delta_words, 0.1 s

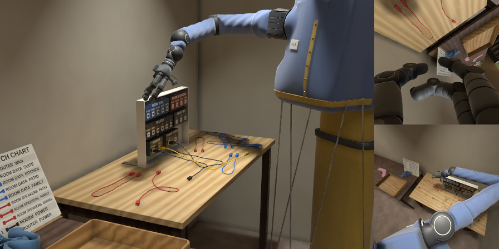R -176 368 2076, -45 69 -57, 47 -36 -81, 0, tips 0 -29 170, 15 12 178, -15 -25 119. Base. Camera 1573, 0 23 97, 100 0 0

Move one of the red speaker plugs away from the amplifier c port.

R right 43 down 31 away 36 ccw 2 tipright 1 open 1t500501499i500500500m500500500 B500500500
